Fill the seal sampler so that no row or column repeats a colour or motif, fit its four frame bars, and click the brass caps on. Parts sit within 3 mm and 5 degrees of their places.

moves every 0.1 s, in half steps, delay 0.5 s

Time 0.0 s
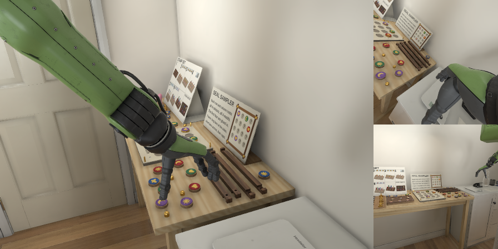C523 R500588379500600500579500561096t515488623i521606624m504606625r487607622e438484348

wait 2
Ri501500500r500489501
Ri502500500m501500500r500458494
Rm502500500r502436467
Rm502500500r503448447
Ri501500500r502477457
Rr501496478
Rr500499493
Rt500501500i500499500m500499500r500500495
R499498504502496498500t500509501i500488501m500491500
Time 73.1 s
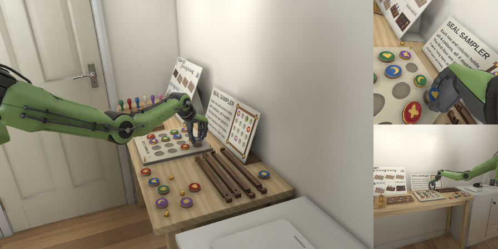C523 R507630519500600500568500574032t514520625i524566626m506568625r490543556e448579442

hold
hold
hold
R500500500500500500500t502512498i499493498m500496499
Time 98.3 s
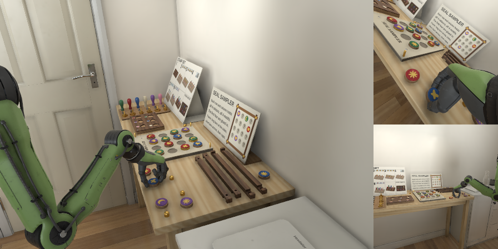C523 R467637457500600500577500563033t515519625i524567625m506568625r490541565e417617381

R495456566500482500500
R495480585500474500500
R495492595500472500500r500501498
R493498597502472500500
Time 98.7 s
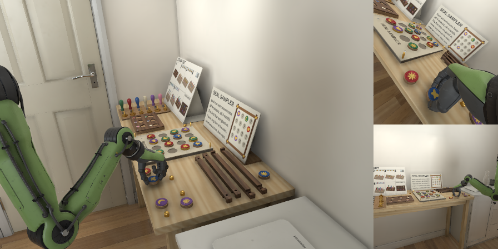C523 R467632458500600500578500563032t515521624i524568626m506568625r490541561e419617385

R493500595502474500500
R493500595500476500500r500501499
R493500595500476500500
R493500595502478500500
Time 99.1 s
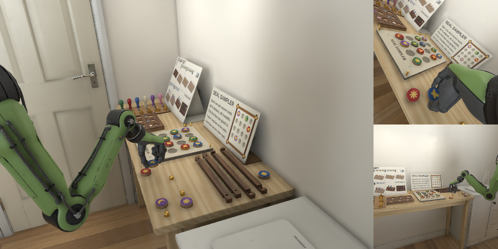C523 R466625473500600500567500574032t515521624i524568626m506568625r490541558e419615404

R493500593502480500500
R493500587502484500500
R494500571502488500500
R494500552502492500500
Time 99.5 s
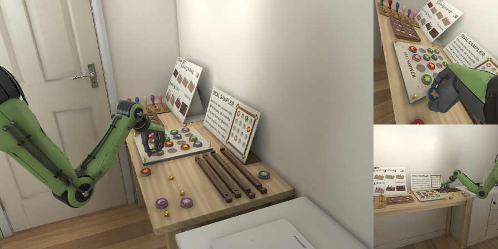C523 R465624494500600500552501586032t515521624i524568626m506568625r490542557e419609421

R496510529
R500520508
R500522498500500500500
R500516498
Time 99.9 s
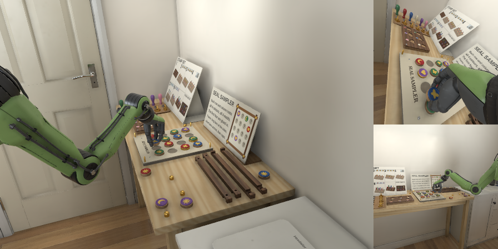C523 R464625514500600500539500592032t515521624i524568626m506568625r490542556e420602434

R500510500
hold
R500502500
hold
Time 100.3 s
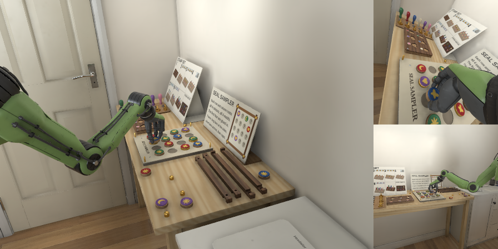C523 R463627519500600500536500593032t515521624i524568626m506568625r490542556e420601436

hold
hold
R502506500
R502512500500502500500
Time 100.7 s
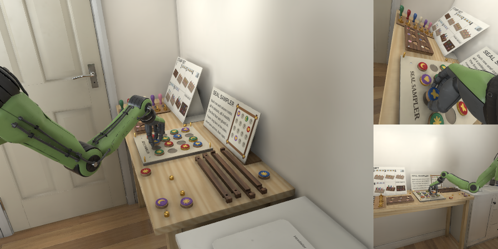C523 R463629519500600500536500593032t515521624i524568626m506568625r490542556e420601436

R502514498
R500514498
R500512500
R500508500
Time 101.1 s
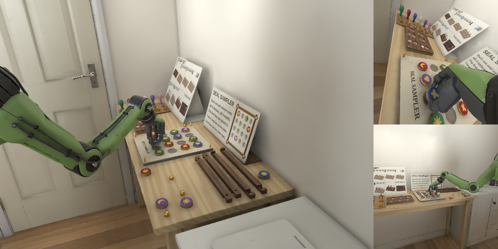C523 R463629519500600500536500593032t515521624i524568626m506568625r490542556e420601436

R500506500
hold
R500502500
hold
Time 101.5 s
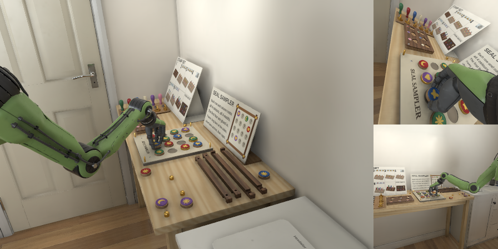C523 R463633519500600500537500593032t515521624i524568626m506568625r490542556e420602435

hold
hold
Rt500508499i499496499m500496499
Rt501500500i500499500m500499500
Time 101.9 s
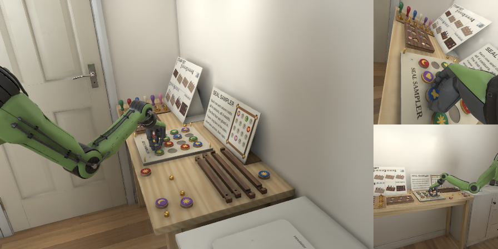C523 R463634519500600500537500593032t515521624i524568626m506568625r490542556e420602435

Rt500498500i500502500m500502500
Rt500498500i500503500m500503500
Rt500497500i500504500m500504500
Rt500495500i500509500m500507500r500499502
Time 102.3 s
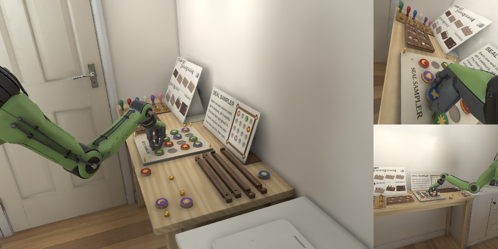C523 R463634519500600500537500593032t515521624i524568626m506568625r490542556e420602435

Rt500498500i500507500r500499505
Rr500499505
Rr500499506
Rt500501500r500499505
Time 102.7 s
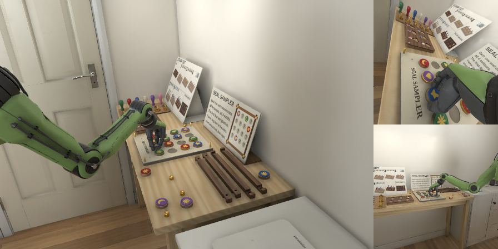C523 R463634519500600500537500593037t515518625i524570626m506571625r490542556e420602435

R500488498
R501466496r500500502
R509454476500506500500
R523458442500514500500
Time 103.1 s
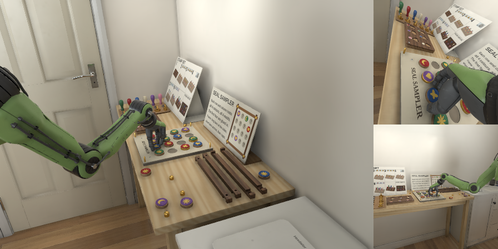C523 R463634519500600500537500593047t515515625i524578626m506577625r490541561e420602435

R531474414500522500500
R535488401500530500500
R536498397500534502500
R538500398498534502500
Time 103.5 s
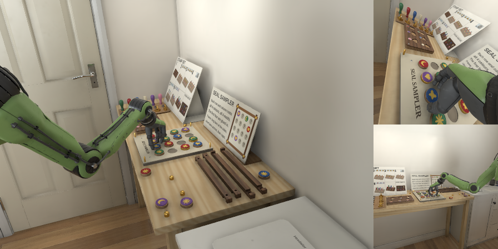C523 R463629518500600500538500593046t515516625i524578626m506577625r490540565e420602434

R536500399498536500500
R532502396500536500500
R523502393500536500500
R514500391498536500500
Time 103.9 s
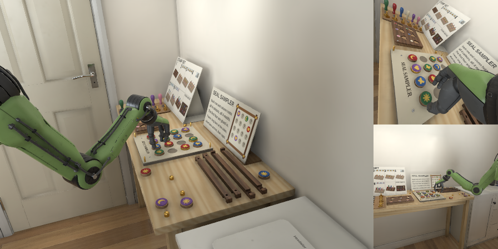C523 R470624499500600501554499584046t515516625i524578626m506577625r490540566e423609421

R504500391498536500500
R498500390498536500500
R494500393498536500500
R494500399498536500500
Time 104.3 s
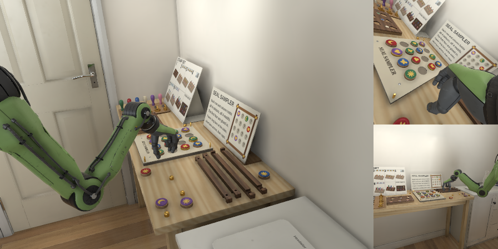C523 R478624477500600501575499566046t515516625i524578626m506577625r490540566e428613402

R493500407498536500500
R493500416498536500500
R496502429498532500500
R497500447498526500500
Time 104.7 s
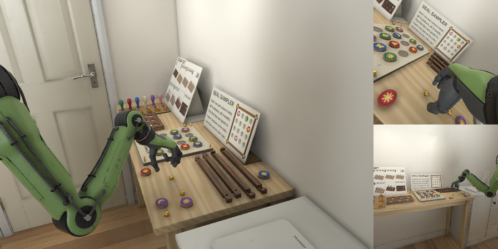C523 R478624453500600501590499544046t515516625i524578626m506577625r490540566e432612380

R498504468498516500500
R499510486
R502512498500498500500
R500512500500496500500
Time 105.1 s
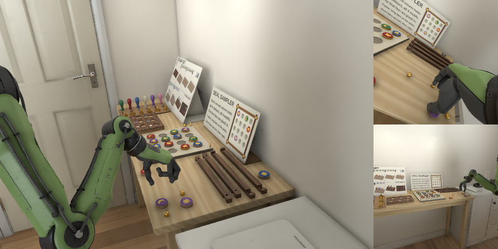C523 R477624433500600501598500518046t515516625i524578626m506577625r490540566e435607362

R500508500
R500504500500498500500
hold
hold
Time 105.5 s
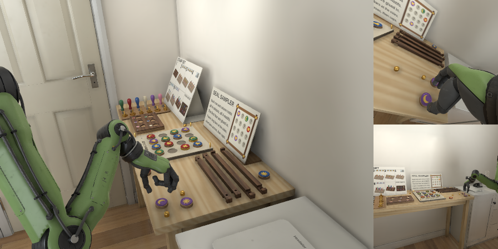C523 R477625428500600500600500508046t515516625i524578626m506577625r490540566e435606358

hold
R500514502500494500500t500498500i499502500m500502500
R498528502500490500500
R498536502500488500500m500502500
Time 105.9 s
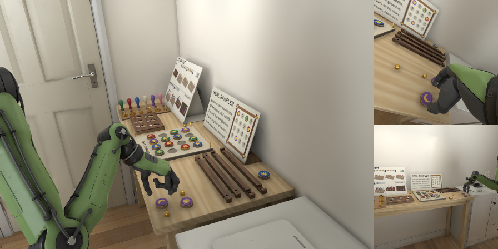C523 R477627427500600500599500510046t515516625i524578626m506577625r490540566e435605357

R498538502500488500500
R498534500500490500500
R500526500500492500500
R500514500
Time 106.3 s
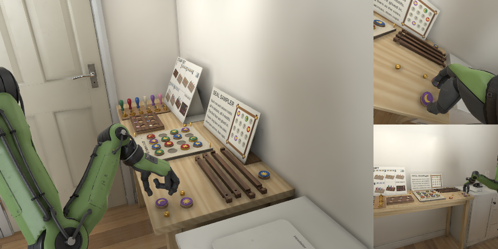C523 R477629428500600500599500513048t515515625i524579626m506578625r490540566e433605356

R500504500500498500500
hold
hold
Rt500506500i501495500m500495500
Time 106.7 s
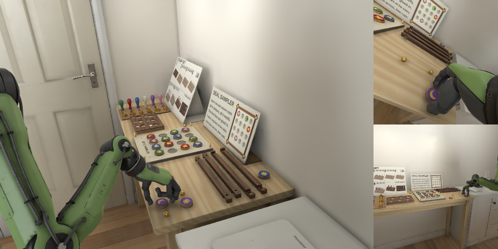C523 R477637428500600500598500521050t515514625i523580626m506579625r490540566e430606353

hold
Rm500495500
Rt500505500i500493500m500495500
Rt500505500m500495500
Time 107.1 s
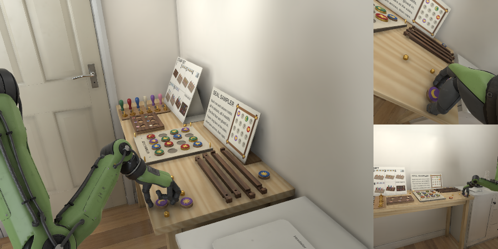C523 R477637428500600500597500523050t515514625i523580626m506579625r490540566e430605352

Ri500493500m500495500
Rt500502500i500492500m500498500
Rt500501499i500492499m500500499
Ri499491499
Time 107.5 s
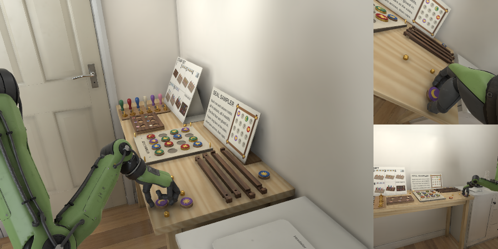C523 R476637428500600500597500523042t515518625i524577626m506574625r490540566e430605353

Rt501503499i499496499m500498499
Rt501510499i499495499m500496500r500500499
Rt502516498i499493498m500494499r500500497
Rt501518497i499491498m500493498
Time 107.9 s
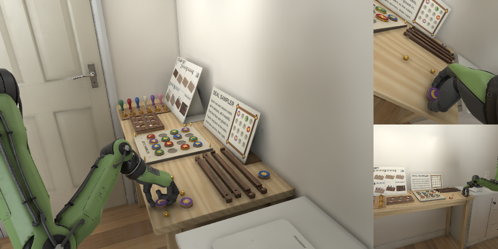C523 R477637428500600500597500523036t515520625i524571626m506571626r490540566e430605353

Rt501516497r500500497
R500494500500504500500i498490498r500500497
R500474500500510500500
R503452516500510500500m500493498r500500497
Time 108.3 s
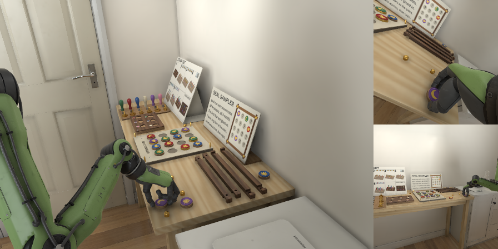C523 R477637428500600500597500523034t515520624i524569626m506570625r490540565e430605352

R510438539t501513497i499492498m500494498
R519446563498492500500t501512498i499493498r500501497
R528470586498478500500t501511498m500495498
R533488599500470500500r500501498
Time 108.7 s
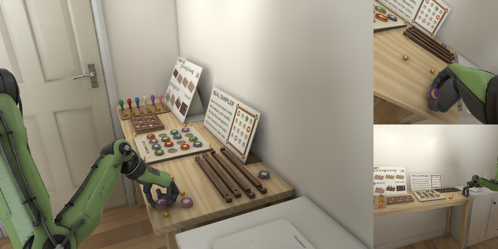C523 R477636428500600500598500521032t515521625i524568626m506570625r490541561e431605353

R531496604500468500500t502513498r500501498
R528500605502468500500t502514497i499493498m500494498
R524500605502468500500t502516497i499492498m500493498r500501499
R513500605502468500500
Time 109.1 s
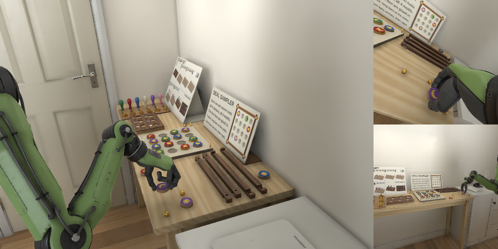C523 R480625438500600500597500523033t514521625i524568626m506570625r490541558e435610372

R501502606502466500500
R491502606502466500500
R485502607502466500500
R481502606502468500500
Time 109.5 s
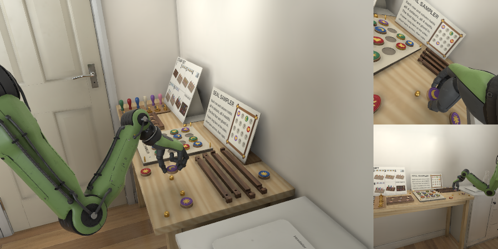C523 R486624461500600500589501545033t515521625i524568626m506569625r490542556e435611395

R480502604502470500500
R482502593502474500500
R485502575500480500500
R490506549500488500500
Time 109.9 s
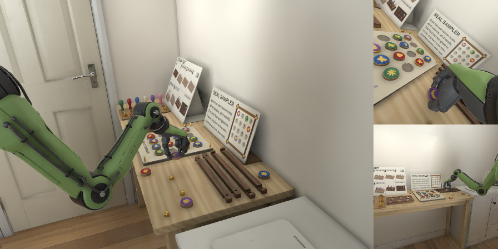C523 R486624484499600500575501566032t515521625i525568626m506569625r490543556e433608415

R496516519502496500500
R496522503t501514497m500494498
R498520498t501512498i499494499m500495499
R500512500
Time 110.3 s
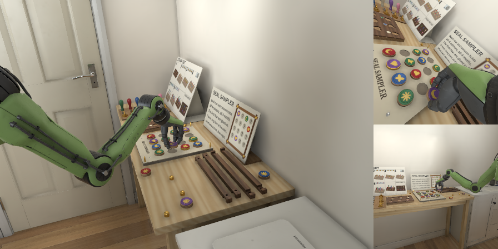C523 R482625506500600499559501580032t515521625i525568626m506569625r490543556e431601430

R500508500
R500504500
hold
hold
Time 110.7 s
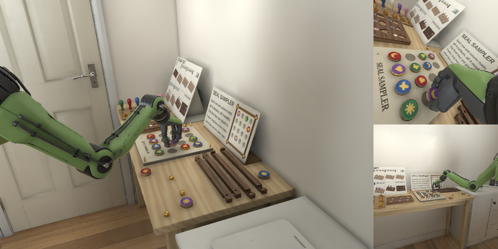C523 R481628510500600500557500583033t515521625i525568626m506569625r490543556e430601430

R500506500
R498512500
R498516500500498500500
R500514500
